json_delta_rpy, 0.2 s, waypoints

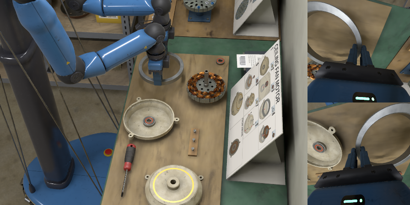R 378 35 84, 0 0 -100, 0 100 0, 15. L 376 196 84, 0 0 -100, -1 100 0, 15. Base. Camera 640 -1313 1436, -14 67 -73, 99 15 -6

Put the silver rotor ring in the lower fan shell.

{"right": {"position": {"x": -2.9, "y": -38.3, "z": 19.7}, "rotation": {"roll": 0.1, "pitch": 0.1, "yaw": 0.0}, "grip": 0.01}, "left": {"position": {"x": -1.7, "y": -38.8, "z": 20.7}, "rotation": {"roll": 0.1, "pitch": -0.2, "yaw": -0.1}, "grip": 0.00}, "base": {"forward": 0.0, "left": 0.1, "turn_left": 0.0}}
